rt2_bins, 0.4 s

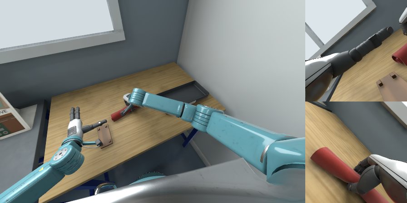R 531 42 866, 5 2 -100, 92 38 5, 26, tips 15 22 125, 23 63 126, 4 64 126. L 428 269 902, 47 7 -88, -82 -33 -47, 96, tips 123 -15 39, 27 -143 97, 4 -154 102. Base. Head -12 52. Camera 125 -15 1409, 61 -12 -78, -20 -98 0

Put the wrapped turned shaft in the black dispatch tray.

0 128 128 131 128 128 128 225 128 129 127 128 128 128 129 127 127 128 128 128 128 128 128 0 128 128 128 128 128 128 128 128 128 128 128 128 128 128
